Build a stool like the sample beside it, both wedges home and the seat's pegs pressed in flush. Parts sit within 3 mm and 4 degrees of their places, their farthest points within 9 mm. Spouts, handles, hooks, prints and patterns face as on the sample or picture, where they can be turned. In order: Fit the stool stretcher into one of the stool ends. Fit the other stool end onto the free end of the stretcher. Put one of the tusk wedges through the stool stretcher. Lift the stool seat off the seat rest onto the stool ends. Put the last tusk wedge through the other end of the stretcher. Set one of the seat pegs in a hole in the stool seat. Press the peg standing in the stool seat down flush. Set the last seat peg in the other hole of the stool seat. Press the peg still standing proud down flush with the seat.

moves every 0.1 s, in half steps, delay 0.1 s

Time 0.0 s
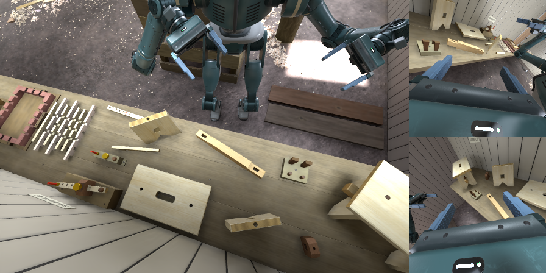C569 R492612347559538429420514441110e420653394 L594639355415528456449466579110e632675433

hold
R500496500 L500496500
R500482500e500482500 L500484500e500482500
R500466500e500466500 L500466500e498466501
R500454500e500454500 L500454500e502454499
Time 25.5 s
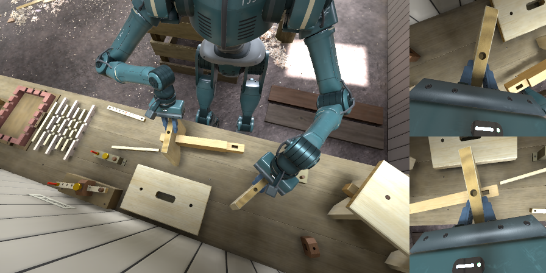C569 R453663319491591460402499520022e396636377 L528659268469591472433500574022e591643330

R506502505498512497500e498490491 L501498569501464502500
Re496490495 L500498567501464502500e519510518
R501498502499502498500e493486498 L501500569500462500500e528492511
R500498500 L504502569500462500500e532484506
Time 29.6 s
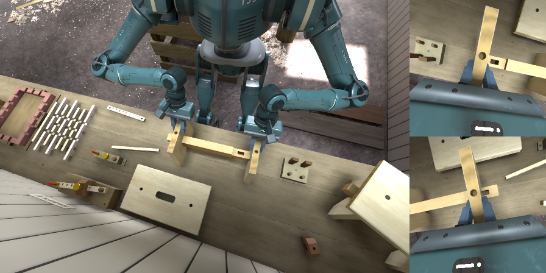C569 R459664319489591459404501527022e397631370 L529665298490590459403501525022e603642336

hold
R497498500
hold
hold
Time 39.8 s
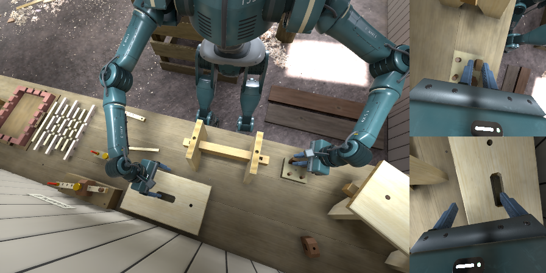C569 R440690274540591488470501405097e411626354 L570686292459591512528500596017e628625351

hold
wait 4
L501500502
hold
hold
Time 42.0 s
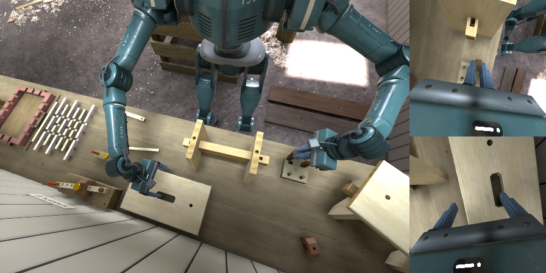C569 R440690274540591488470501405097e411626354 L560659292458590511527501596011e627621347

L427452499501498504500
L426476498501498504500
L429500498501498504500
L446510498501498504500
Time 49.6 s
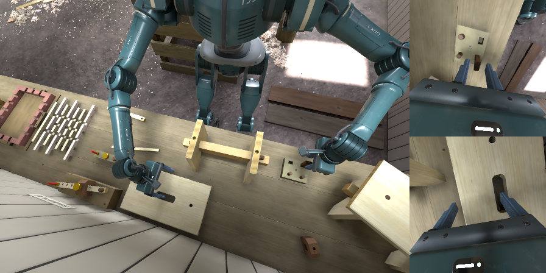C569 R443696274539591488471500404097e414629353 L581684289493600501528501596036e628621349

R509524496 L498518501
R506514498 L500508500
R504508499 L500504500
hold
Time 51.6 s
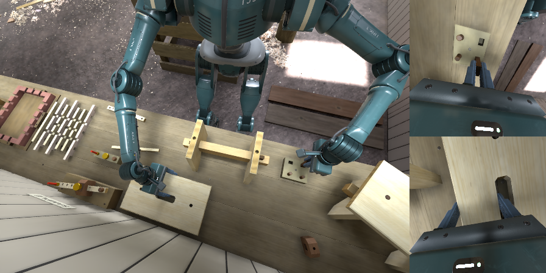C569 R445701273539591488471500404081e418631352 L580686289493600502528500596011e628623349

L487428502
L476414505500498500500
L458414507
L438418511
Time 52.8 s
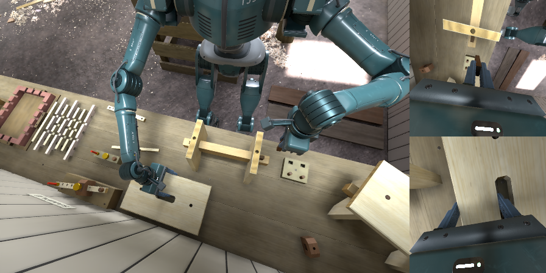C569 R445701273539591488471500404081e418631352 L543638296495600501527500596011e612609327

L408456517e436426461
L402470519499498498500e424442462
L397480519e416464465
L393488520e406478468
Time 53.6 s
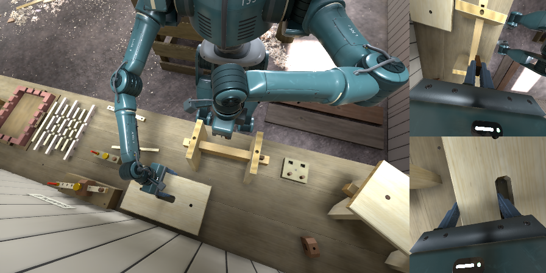C569 R445701273539591488471500404081e418631352 L499627305498600501525500597011e576588312

L394490519497500500500
L397494519
L408508517500498500500
L424528515500498500500
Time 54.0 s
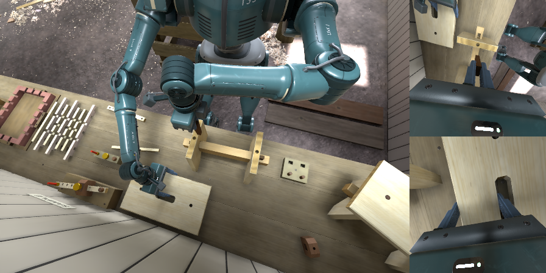C569 R445701273539591488471500404081e418631352 L476625309499600500525500597011e554585313

L452558509
L475582504
L491592502
L497592502
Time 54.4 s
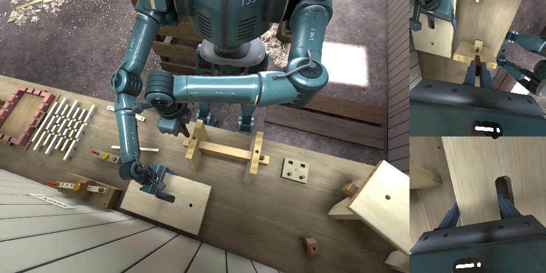C569 R445701273539591488471500404081e418631352 L467639310499600500524500597011e542590315

L500570500
L500542500
L500520500
L500508500
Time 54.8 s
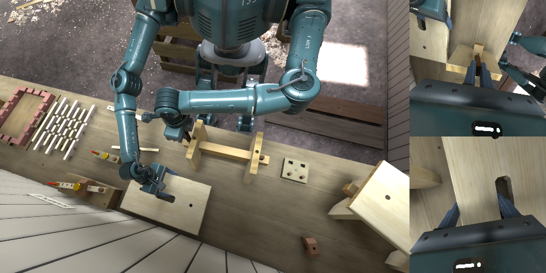C569 R445701273539591488471500404081e418631352 L467652310499600500524500597011e542598314

hold
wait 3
L502502499
L502508499
L502514499
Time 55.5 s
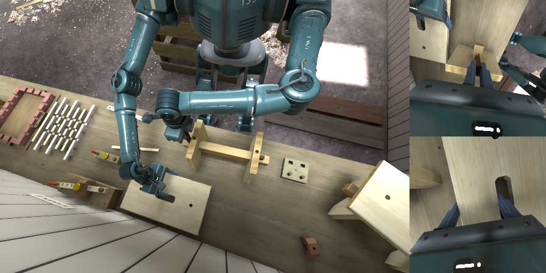C569 R445701273539591488471500404081e418631352 L467653310499600500524501597011e543598314

L502520499
L504526499
L503530500
L502530499
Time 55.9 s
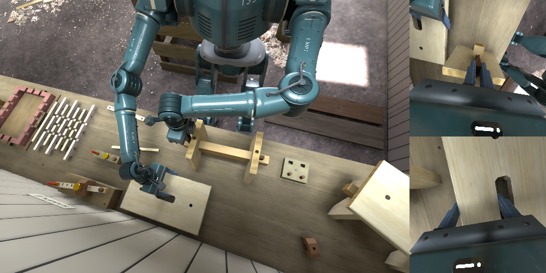C569 R445701273539591488471500404081e418631352 L467657310498600500524500597011e543601314

L500528500
L500522500
L500514500
hold
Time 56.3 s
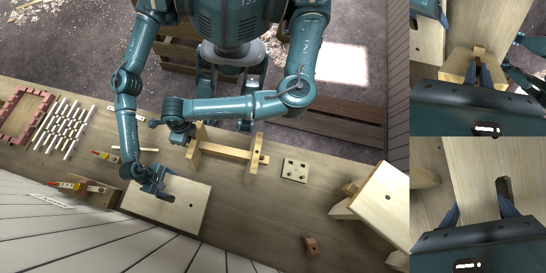C569 R445701273539591488471500404081e418631352 L467662310499600500524500597011e543603314

hold
L500504500
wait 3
L500504500
L500510500
L500516500
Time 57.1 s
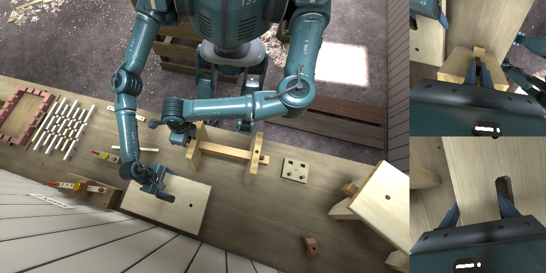C569 R445701273539591488471500404081e418631352 L467662310499600500524501597011e543603314

L502522499
L502528499502502499500
L502530499
L502530499500500500500
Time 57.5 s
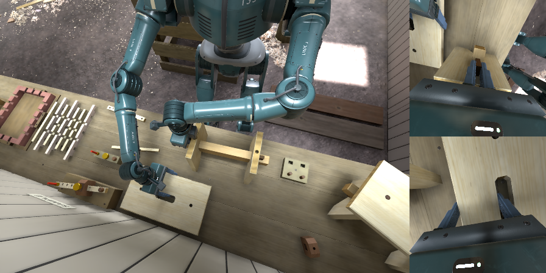C569 R445701273539591488471500404081e418631352 L468666310499600500525500597011e543605314

L502528499
L502528499
L502522499
L502518499
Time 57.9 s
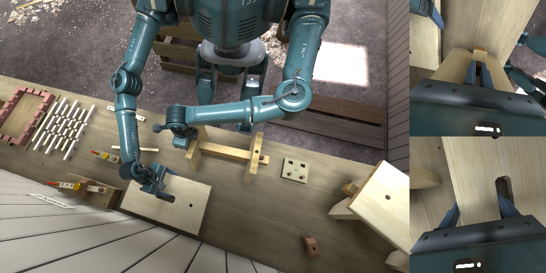C569 R445701273539591488471500404081e418631352 L468671310499600500525500597011e543608314

L502516499
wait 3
L502516499
L502518499
L502520499
L502522499
hold
L502524499
hold
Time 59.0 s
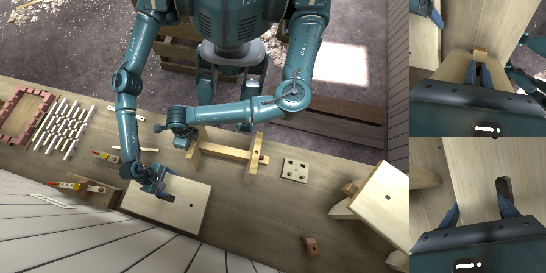C569 R445701273539591488471500404081e418631352 L468672310499600500525500597011e543608314

hold
L502516499
L501512502
L501504502
L500498503500500500525
hold
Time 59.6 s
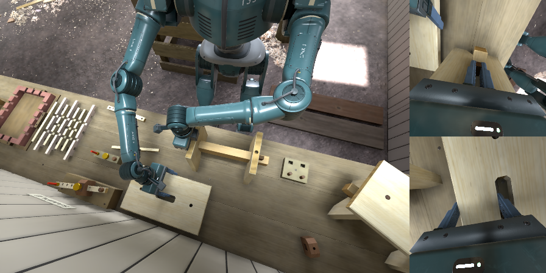C569 R445701273539591488471500404081e418631352 L468672310499600500525500597011e543608314

L500498503
hold
hold
hold
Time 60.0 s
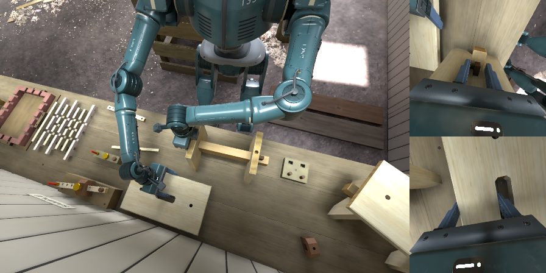C569 R445701273539591488471500404081e418631352 L468672310499600500525500597036e543608314

hold
L500498500
L500494500
L500480500
L502464499
L502436499
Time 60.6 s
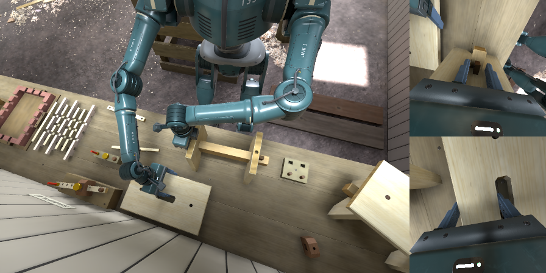C569 R445701273539591488471500404081e418631352 L468670310499600500525500597036e543607314

L503414500
L504404499500498500500
L510406497500494500500
R500498500 L527426492498488504500
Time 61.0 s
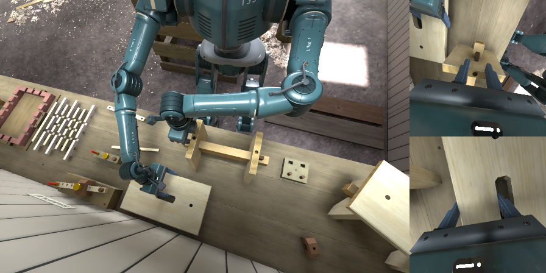C569 R445701273539591488471500404081e418631352 L469653310499600500524501597036e545599313

R500494500 L546450488498482507500
R501478502 L567478483498474507500
R504456502 L580496480497468510500
R508424501497500500500 L588506477496466511500
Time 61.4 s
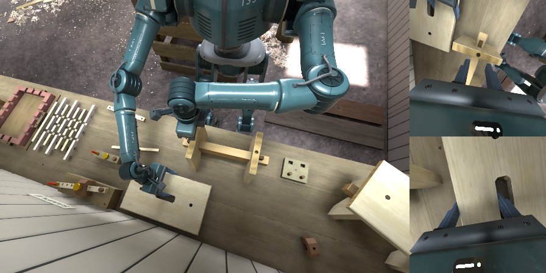C569 R445700274540591489471501404081e417631352 L478642308495600498511503599036e556593311

R510402503 L589508479496466511500
R509390506 L590508477496464511500
R510388507 L590508477496464511500
R510386507 L592508476496466511500
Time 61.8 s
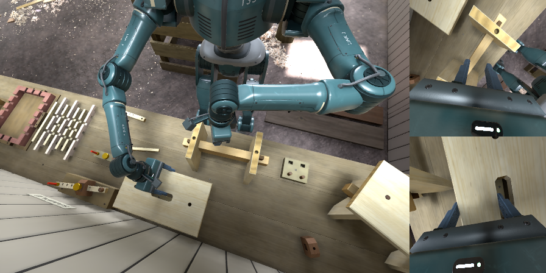C569 R446682274539591488471500404081e410624354 L497643303487599492485506599036e579595312

R513388508 L592508476494466509500
R513390508 L591506475494464509500e591504539
R518398511 L589506476496464511500e586502545
R530418520 L590508477496466511500
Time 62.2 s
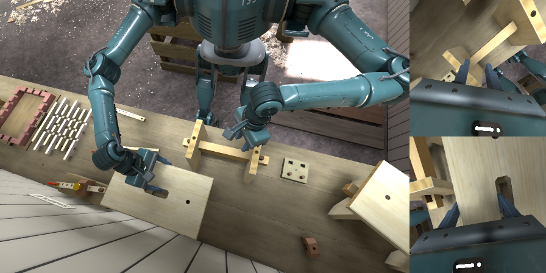C569 R449659276540591488471501404081e406614354 L517644297483597484459508591036e600597319

R547446533 L589512479496466511500
R565472544497498500500 L584522479496468511500
R581490555 L580536477496470508500
R589504559500496500500 L573556481496472508500
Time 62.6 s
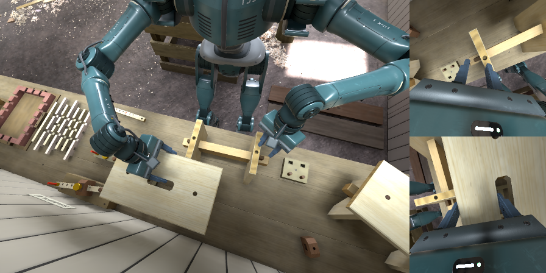C569 R459646282540591488471500404081e403610355 L536647292479595476437506577036e618600331

R590506560 L565572484496474508500
R591506562 L564584485498476507500
R591506562 L561588485498478507500
R590506560499496498500 L559590486496478508500
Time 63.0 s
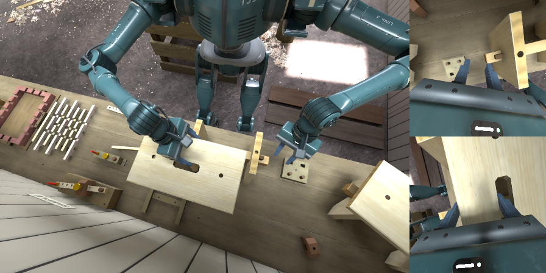C569 R478648296540591489472500404081e405612354 L551662288480593469422504563036e627604342

R587508560 L558586484495478506500
R582508556 L552576486496480505500
R574512549497498500500 L544564489498482504500
R554510535 L528542494498488504500
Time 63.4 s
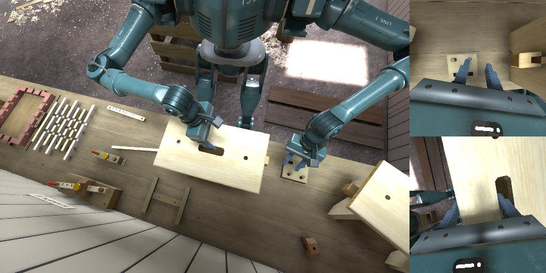C569 R497650308540591489473501404081e411614350 L563680285480591464413501550036e631608348

R531508522 L515522496
R513504510 L506508498500498500500
hold
R500498500
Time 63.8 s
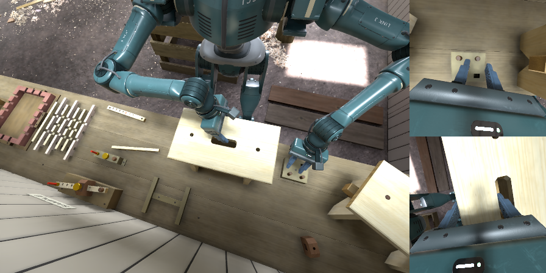C569 R505652314541591489474500404081e415616348 L568687284481590462410500545036e632609350

hold
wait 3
R500498500 L499502498
R500502500496500501500 L496510495e496498491
R501508502e496496501 L494518492
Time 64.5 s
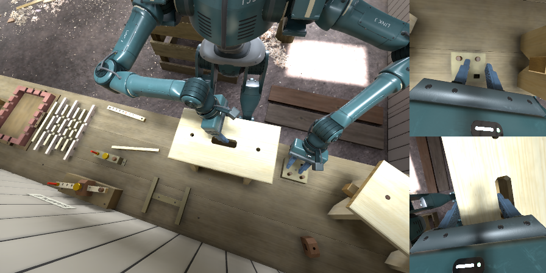C569 R506653314541591489474500403081e415616348 L568687283481591462410500544036e632609349

R500514503498500501500 L493526488498500501500
R498516501 L495530486
R500518500 L493526488
R500518500 L496518491499500498464
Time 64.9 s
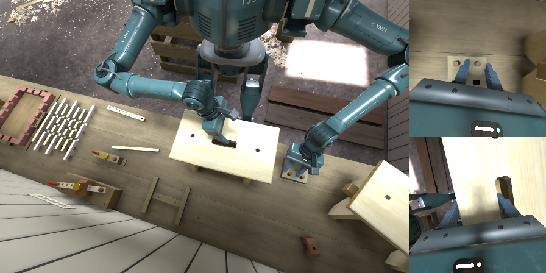C569 R506656314540591489474500403081e415616348 L566693281480590462410499544036e629611346

R498516501500500500500 L498510497
R498518501
R497518502
hold
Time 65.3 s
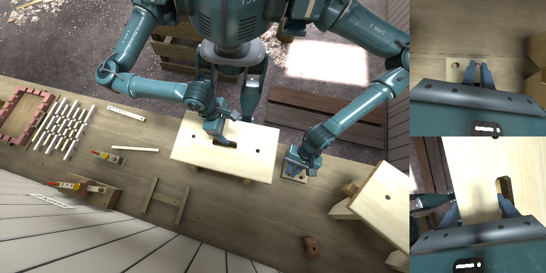C569 R506658314540591488474499403081e415617348 L566695280481590461410500544012e628612345

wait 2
R497510500 L499498498
R497506500500500500500 L499492498
R497502500 L497472500
R499500498500500500516 L496448501
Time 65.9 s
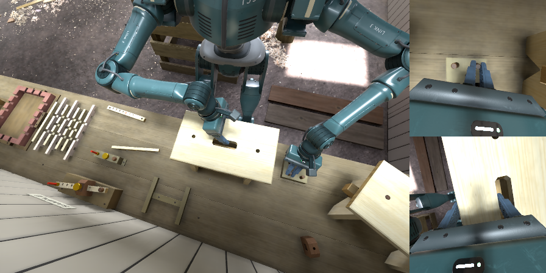C569 R506658314540591488474499403081e415617348 L566694280481590461410500544010e628612345

L492422503
L490404503500502500500
R498496501 L487396502
R498490501 L484394505500502500500
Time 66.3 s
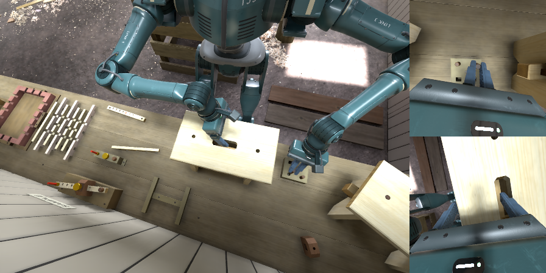C569 R506658314540591488474498403097e415617348 L564678280481590461411500545010e631608347

R498472501 L474396509500504500500e500474497
R497452502 L464396512500506500500e492474486
R484438505500504500500 L454404515500506500500e488474477
R464436509500508500500 L446408518500506500500e482476469
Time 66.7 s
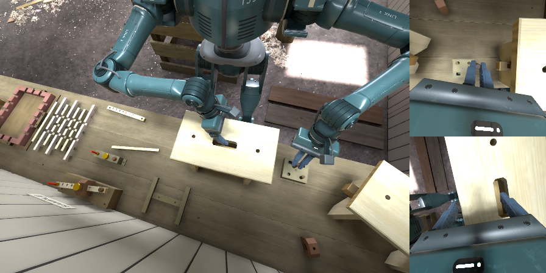C569 R506652314540591488474498403097e415614348 L559656283480590461412500547010e631602347

R436456518502514499500 L438424521501508502500e474482462
R414478525502518499500 L429442525501510502500
R399494528500520500500 L419474528500510500500
R392498529500522500500 L414500529498512501500
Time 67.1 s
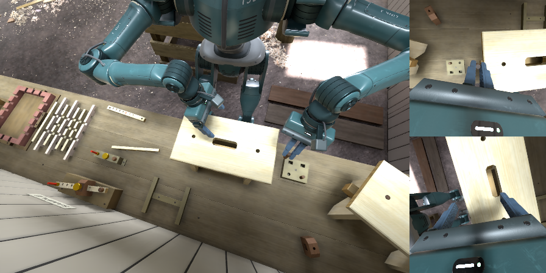C569 R493642318539591484465499406097e404610354 L546639287477590463415500552010e626598340

R390500530503524500500 L426516525498510501500
R394500529503524500500 L444518519500508500500
R394502529500522500500 L468514511
R393502530500522500500 L486508505
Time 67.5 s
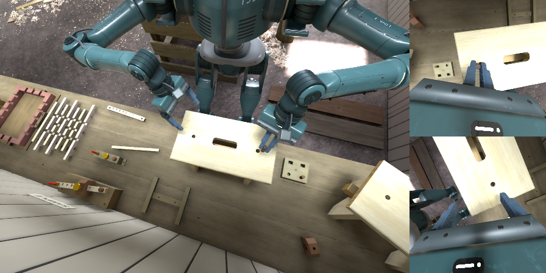C569 R470641324536591478449500414097e387609374 L530640293474590464419500558010e617599330

R400500530501522502500 L497502502
R409500525501520502500
R435502516502514499500
R460502510502508499500
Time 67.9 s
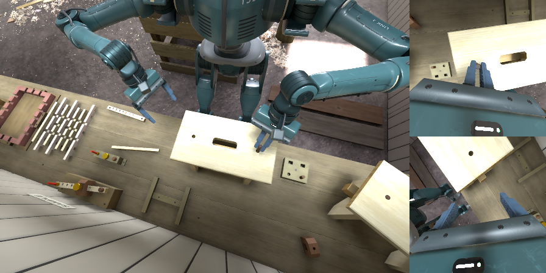C569 R448642330532591473436499423097e378606397 L528641293474590464419500559010e615599329

R482500503
R494500502
hold
hold
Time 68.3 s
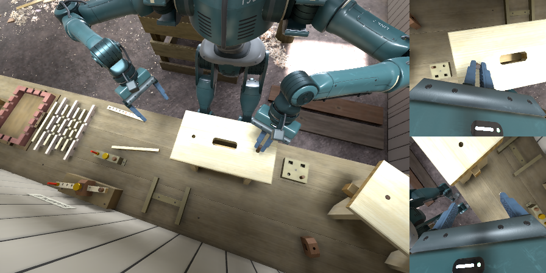C569 R442642331532591472433500425097e377605403 L528641293474590464419500559010e615599329

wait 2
L499504498
L499508498
L500510500
L500510500
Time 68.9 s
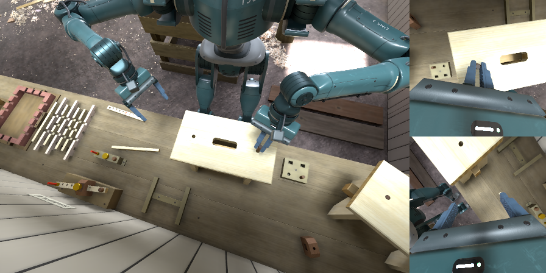C569 R442642332531591472433500425097e377605403 L528642293474590464419500559010e615600329

L500512500
L500512500
L500512500
L500512500
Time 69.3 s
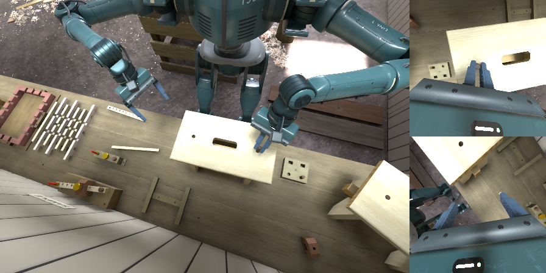C569 R442642332531591472433500425097e377605403 L528644293474590464419500559010e615601329

L500512500
L500512500
L500512500
L500510500
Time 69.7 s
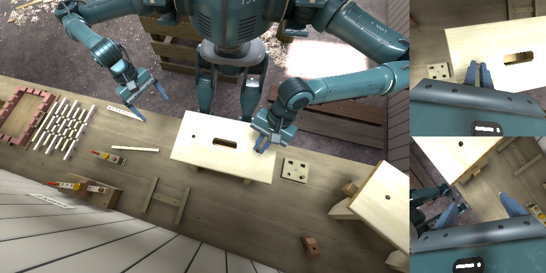C569 R442642332531591472433500425097e377605403 L528647293474590464419500559010e615602329

L500508500
L500506500
hold
hold
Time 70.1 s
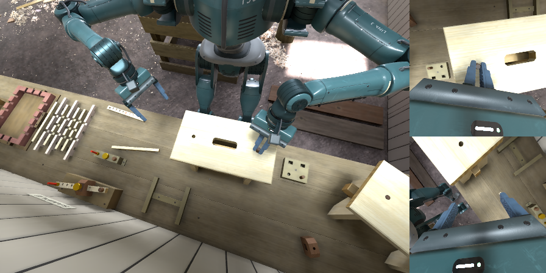C569 R442642332531591472433500425097e377605403 L528649293474590464419500559010e615603329

hold
L500498500
L500498503500500500510
hold
hold
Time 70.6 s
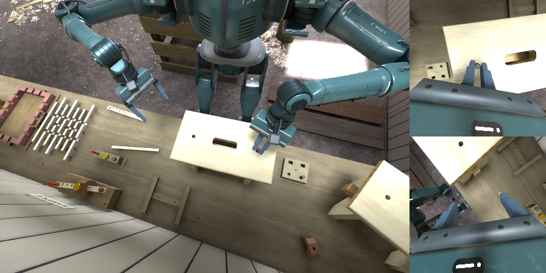C569 R442642331531591472433500425097e377605403 L528649293474590465419500559019e615603329

hold
L500498500
L499488498e502488499
Re500496500 L498478497
L496476495
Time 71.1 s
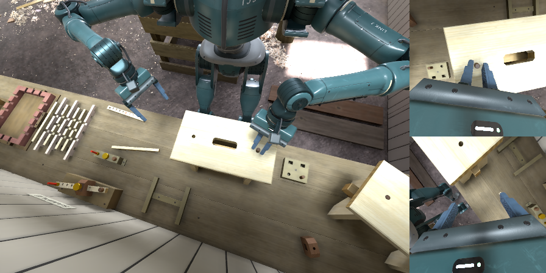C569 R442642332531591472433500425097e377605403 L528647293474590464419500559020e615602329

L496478495
L498488497
hold
hold
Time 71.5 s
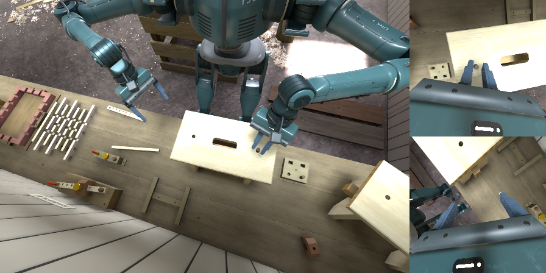C569 R442642332531591472433500425097e377604403 L527643292474590465419500559020e615599328

L500500500500500500480
hold
hold
hold
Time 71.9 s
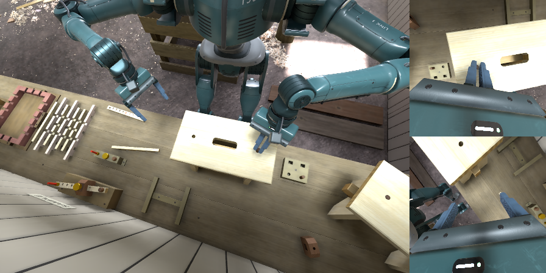C569 R442642332531591472433500425097e377604403 L527643292474590465419500559003e615599328

hold
L500502500
L500506500
L500516500
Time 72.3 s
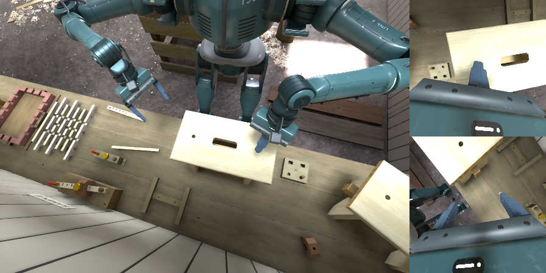C569 R442642332531591472433500425097e377604403 L527644292474590465419500559000e615599328

L500524500
L501530502
L501534502
L501538502
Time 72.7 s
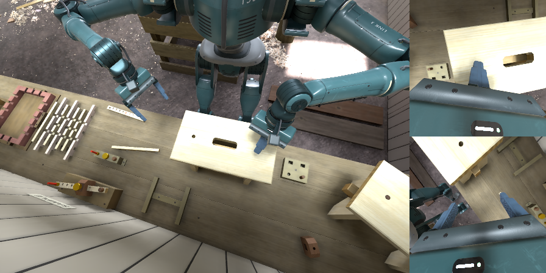C569 R442642332531591472433500425097e377604403 L527648292474590464419500559000e615601329

L501538502
L500536500
L501534502
hold
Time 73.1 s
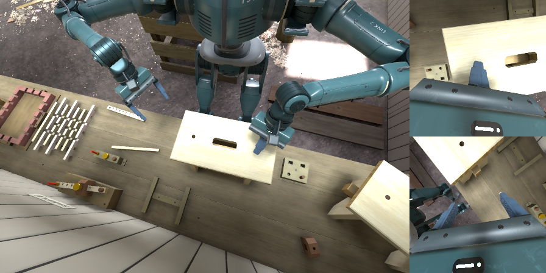C569 R443642332531591472433500425097e377604403 L527650292473589462419500559000e615603329

L503534500
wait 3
L503530500
L503518500503500498500
L508504501
L525484496502498499500
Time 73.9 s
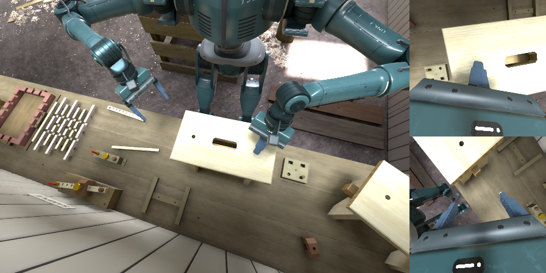C569 R442642332531591472433500425097e377605403 L527650292473589463419500559000e615603329

L548466491500496500500
L571462485500494500500
L589474479500492500536
L593494478502490499500
